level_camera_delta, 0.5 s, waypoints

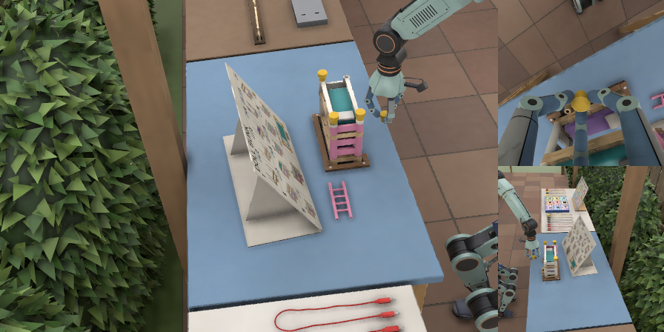R 270 1060 1203, -1 100 0, -81 0 -59, 21, tips 0 -19 146, 16 9 146, -15 9 146. Base. Camera 1164, -7 71 70, 100 10 0

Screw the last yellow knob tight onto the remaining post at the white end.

R490450560501429499485t500511495i484492492m516491491 B501500500
